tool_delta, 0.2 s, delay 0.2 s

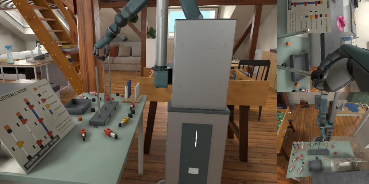R -208 141 1202, -9 86 51, -90 14 -40, 20, tips 15 27 124, 21 63 125, 4 62 125. Base. Camera 504, 0 28 96, 100 0 0

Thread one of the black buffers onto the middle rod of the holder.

R502501504500500501485t501510498i500494498m500495498 B500500500
